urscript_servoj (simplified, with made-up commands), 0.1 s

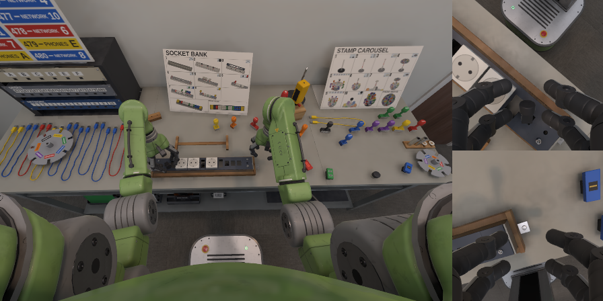R joints -5 -24 74 56 129 135 -119, 467 -161 126, 0 0 -100, -28 -96 0, 39, tips 18 -28 146, 18 27 147, -18 27 147, -18 -28 147. L joints 11 -18 74 44 73 -153 5, 431 229 107, -23 -18 -96, -63 78 0, 32, tips 19 24 147, 18 -24 147, -18 -24 147, -18 24 147. Torso joints 751. Base. Camera 99 -1 800, 49 -1 -87, -2 -100 0
right: servoj([-0.0934, -0.4220, 1.2998, 0.9857, 2.2589, 2.3640, -2.0767])
right: rq_move(177)
right: set_thumb([0.018, -0.028, 0.146])
right: set_index([0.018, 0.027, 0.147])
right: set_middle([-0.018, 0.027, 0.147])
right: set_ring([-0.018, -0.028, 0.147])
left: servoj([0.1878, -0.3081, 1.2835, 0.7631, 1.2724, -2.6678, 0.0911])
left: rq_move(190)
left: set_thumb([0.019, 0.024, 0.147])
left: set_index([0.018, -0.024, 0.147])
left: set_middle([-0.018, -0.024, 0.147])
left: set_ring([-0.018, 0.024, 0.147])
set_torso([0.751])
set_base([0.000, 0.000, 0.0000])

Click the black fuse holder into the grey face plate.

right: servoj([-0.0941, -0.4212, 1.2996, 0.9851, 2.2585, 2.3638, -2.0766])
right: set_thumb([0.018, -0.027, 0.146])
left: servoj([0.1888, -0.2777, 1.1785, 0.8102, 1.2132, -2.5999, 0.0288])
left: rq_move(189)
left: set_index([0.018, -0.025, 0.146])
left: set_middle([-0.018, -0.025, 0.147])
set_base([0.000, 0.000, -0.0002])
